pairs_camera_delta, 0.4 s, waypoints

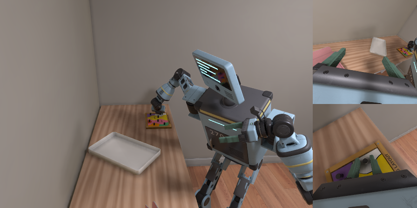R 33 77 2121, 16 40 90, 97 10 -22, 29. L 276 117 971, -86 19 48, 41 -33 85, 110. Base. Camera 980, 1 -91 -41

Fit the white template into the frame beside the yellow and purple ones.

R: position x=-8 y=-50 z=-24 rotation rx=+0.5 ry=-0.1 rz=+0.1 grip=+40 | L: position x=+1 y=+0 z=+0 rotation rx=+0.0 ry=+0.0 rz=+0.0 | base forward=-1 left=+0 turn_left=+0.0
